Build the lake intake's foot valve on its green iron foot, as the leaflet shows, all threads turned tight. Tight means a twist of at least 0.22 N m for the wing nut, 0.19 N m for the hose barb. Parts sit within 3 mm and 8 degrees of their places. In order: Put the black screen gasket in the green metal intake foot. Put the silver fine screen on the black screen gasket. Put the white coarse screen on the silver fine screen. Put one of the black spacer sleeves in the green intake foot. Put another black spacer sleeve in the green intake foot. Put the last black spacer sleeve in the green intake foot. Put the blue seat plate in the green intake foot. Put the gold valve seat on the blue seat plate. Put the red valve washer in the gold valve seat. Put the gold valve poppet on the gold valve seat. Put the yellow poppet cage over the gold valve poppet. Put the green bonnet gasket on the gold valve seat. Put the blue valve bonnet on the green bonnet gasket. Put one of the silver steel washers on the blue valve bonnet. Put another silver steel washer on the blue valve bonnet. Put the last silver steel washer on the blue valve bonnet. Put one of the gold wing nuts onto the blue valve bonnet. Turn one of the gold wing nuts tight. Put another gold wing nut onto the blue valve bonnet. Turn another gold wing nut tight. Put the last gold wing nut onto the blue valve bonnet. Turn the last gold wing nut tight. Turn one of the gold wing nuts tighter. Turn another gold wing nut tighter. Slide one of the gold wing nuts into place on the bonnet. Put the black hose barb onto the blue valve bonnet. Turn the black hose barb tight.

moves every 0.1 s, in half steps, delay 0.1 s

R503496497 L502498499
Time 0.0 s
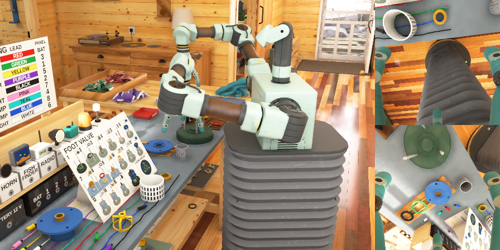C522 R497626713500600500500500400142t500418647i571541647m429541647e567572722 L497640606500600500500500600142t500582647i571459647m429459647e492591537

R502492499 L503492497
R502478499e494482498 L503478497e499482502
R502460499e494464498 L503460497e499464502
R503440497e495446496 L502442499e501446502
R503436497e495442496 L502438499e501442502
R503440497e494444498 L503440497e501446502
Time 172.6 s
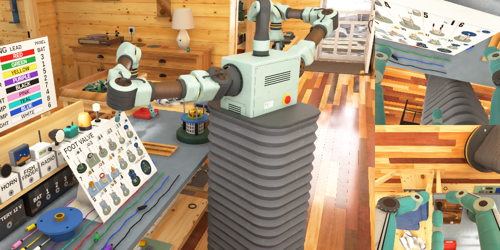C522 R619610773500600500420500439030t500477646i520512647m480512647e670556724 L447632620500600500465500594142t500582647i571459647m429459646e449592552

hold
L502498499
hold
hold
hold
hold
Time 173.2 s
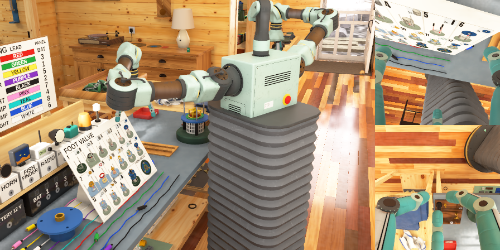C522 R619610773500600500420500439030t500477646i520512647m480512647e670556724 L447632620500600500465500594142t500582647i571459647m429459646e449592552

L479494458500502500500
L455492418500506500500
L437490386500508500500
L434492377500508500500
L434492377500508500500
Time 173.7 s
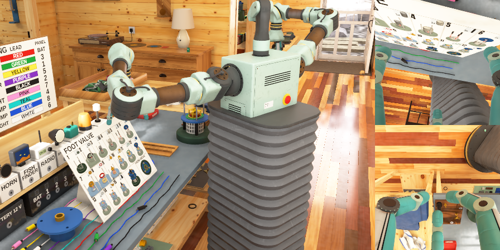C522 R619610773500600500420500439030t500477646i520512647m480512647e670556724 L438631605500600500469500595142t500582647i571459647m429459646e455599542

L431490378500508500500e548506441
L431488378498510499500e550486444
Re497496503 L431488378498510501500e548468451
Re496496501 L431488378498510501500e543460458
L431490378499508502500e539454468
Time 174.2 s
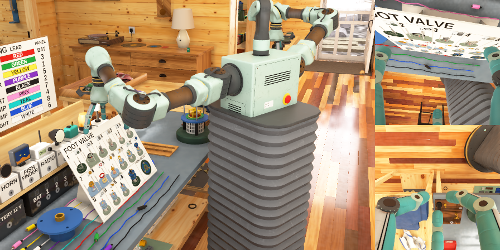C522 R619610773500600500421500439030t500477646i520512647m480512647e670556724 L425629582501600501474500597142t500582647i571459647m429459646e464599532

L431488378499508502500e532446476
L431488378499508502500e523442486
L433488378499510502500e512452495
L433488380499510502500e498466506
L433492378499508502500e485480514
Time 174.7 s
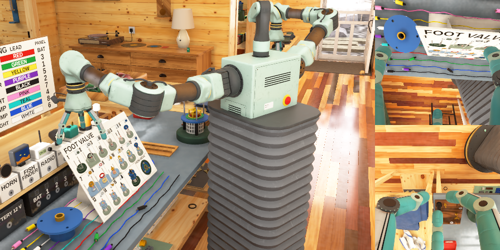C522 R619610773500600500420500439030t500477646i520512647m480512647e669556724 L410628556501600501481499598142t500582647i571459647m429459646e471588527

L433500380499508502500
L436522385499508502500
L443548396498508501500
L458584421498506501500
L473610448
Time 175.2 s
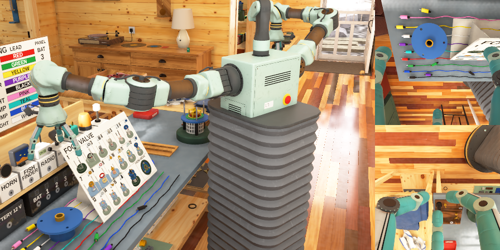C522 R619610773500600500421500439030t500477646i520512647m480512647e669556724 L396632532501600501487499599142t500582647i571459647m429459646e465586532

L486626475
L496632491e497546497
L501634498e499544498
Re498500501 L504634501e494542505
L502628501e489536516
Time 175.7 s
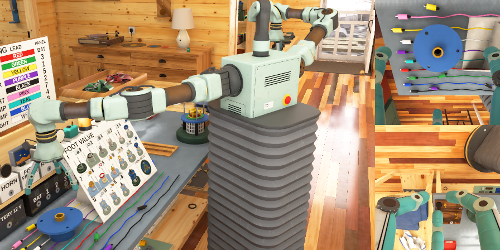C522 R619610773500600500420500439030t500477646i520512647m480512647e669556724 L393660527501600500488500599142t500582647i571459647m429459646e463595534

L502622499
L502602499
L502578499
L502550499
L503528497
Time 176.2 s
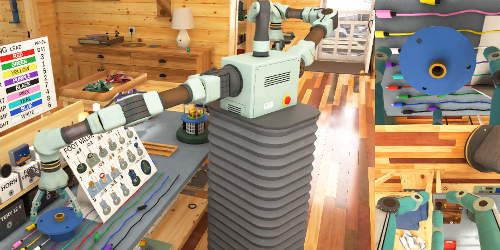C522 R619610773500600500420500439030t500477646i520512647m480512647e669556724 L393684527500600500488500599142t500582647i571459647m429459646e458601539

L503512497
hold
hold
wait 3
L503496503
hold
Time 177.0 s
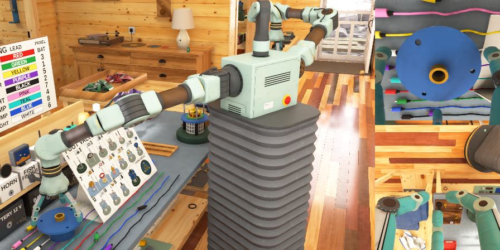C522 R619610773500600500420500439030t500477646i520512647m480512647e669556724 L393686527500600500488500599142t500582647i571459647m429459646e457602540

L503498503
L504498501
hold
hold
hold
Lt500502499i501499499m499499500
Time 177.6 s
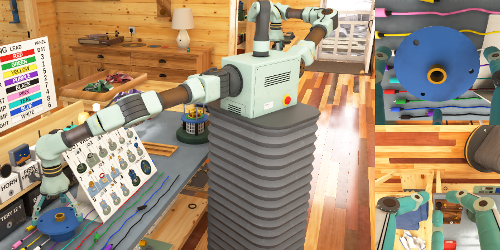C522 R619610773500600500420500439030t500477646i520512647m480512647e669556724 L393686527500600500488500599142t500582647i571459647m429459646e458602540

Lt500509495i508495495m492496496
Lt500518488i517490489m484491490
Lt500523483i521487484m479488484
Lt500520484i518489485m482490485
Lt500511490i511494490
Lt500504496m495497495
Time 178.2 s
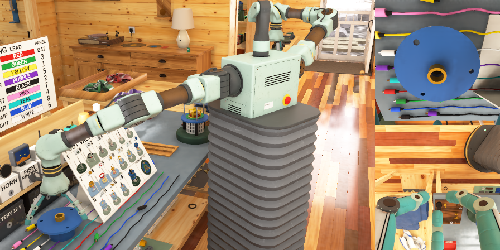C522 R619610773500600500420500439030t500477646i520512647m480512647e669556724 L393686527500600500488500599142t500605631i590448633m409448633e458602540

hold
hold
L502498499t500492507i491505506m509505506
L502502499500498500500t500488510i488506509m512506509
L502510499500496500500t500489509i489506508m511506508
L502518501t500488509i490506508m510506508
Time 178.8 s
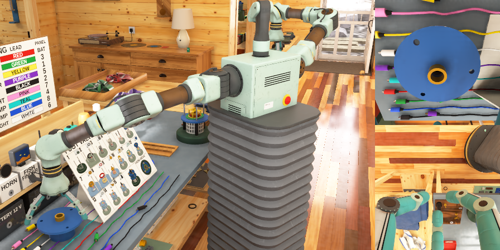C522 R619610773500600500420500439030t500477646i520512647m480512647e669556724 L393687527500600500487500599142t500599636i585451636m415451636e457602540

L502520501t500495503i496502502m504502502
L500518500i497502502m503502502
L501512498t500499500i497502501m503502501
L501508498t500496502i493504504m507504504
L502506499t500502499i501499499m499499499
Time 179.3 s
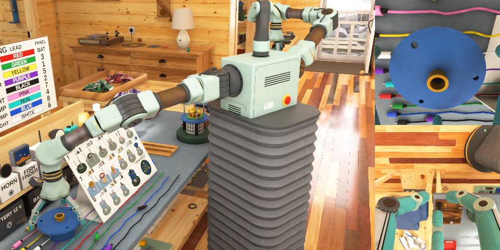C522 R619610773500600500420500439030t500477646i520512647m480512647e669556724 L393691527500600500486500599142t500593639i579454640m421454640e455603543

L502504499t500499500i498501501m502501501
Lt500500501i502499500m498499500
Lt500499501i500500501m500500501
Lt500496502i495503503m505503503
Lt500498501i499501501m501501501
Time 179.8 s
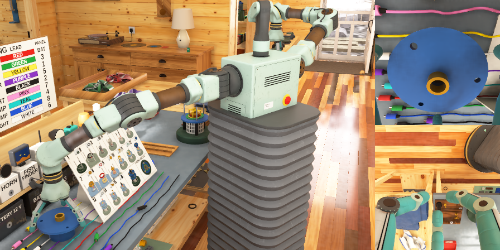C522 R619610773500600500420500439030t500477646i520512647m480512647e669556724 L393692527500600500486500599142t500592640i578455641m422455641e454603544

Lt500500501i501499500m499500500
Lt500501500i503498498
Lt500494504i494503504m506503504
Lt500487505i489507504m511506504
Li490506504m511506504
Lt500491502i493505502m507504502
Lt500502500i497502502
